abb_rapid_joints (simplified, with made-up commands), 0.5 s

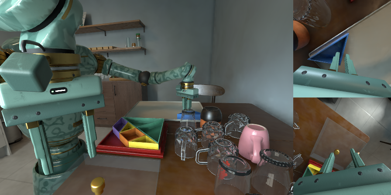R joints 135 52 -120 91 -105 101 -145, 564 -338 173, 0 -1 -100, -54 -84 1, 50. L joints 80 28 -47 62 102 -129 -55, 657 287 47, 0 0 -100, -84 55 0, 18. Torso joints 187. Base. Camera 754 -465 310, -39 89 -25, 92 39 -5
T_ROB_R: MoveAbsJ [134.9,52.2,-119.7,91.4,-104.6,101.2,-144.7], v10, fine, tool0;
T_ROB_R: g_MoveTo 49.9;
T_ROB_L: MoveAbsJ [79.9,27.7,-47.2,62.0,101.6,-129.5,-55.3], v10, fine, tool0;
T_ROB_L: g_MoveTo 17.5;
Set_torso [187.4];
Set_base [0.0,0.0,0.0];

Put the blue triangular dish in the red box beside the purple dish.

T_ROB_L: MoveAbsJ [78.3,27.4,-47.0,61.6,99.0,-126.9,-57.3], v40, fine, tool0;
Set_base [0.0,0.2,0.0];
